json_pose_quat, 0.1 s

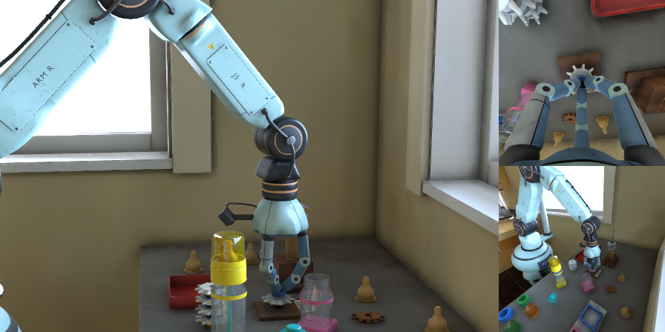R 462 25 833, 0 0 -100, 72 69 0, 8, tips 0 -11 147, 11 6 147, -11 6 147. Camera 77 -1182 1261, 26 95 -18, 96 -27 0
{"arm": {"position": [0.462, 0.025, 0.833], "rotation": [0.001, -0.393, -0.919, 0.001], "gripper": 0.008, "thumb": [0.000, -0.011, 0.147], "index": [0.011, 0.006, 0.147], "middle": [-0.011, 0.006, 0.147]}}

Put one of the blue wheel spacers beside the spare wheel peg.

{"arm": {"position": [0.462, 0.025, 0.830], "rotation": [0.000, -0.393, -0.919, 0.000], "gripper": 0.000, "thumb": [0.000, -0.002, 0.142], "index": [0.000, -0.001, 0.141], "middle": [0.001, 0.000, 0.140]}}
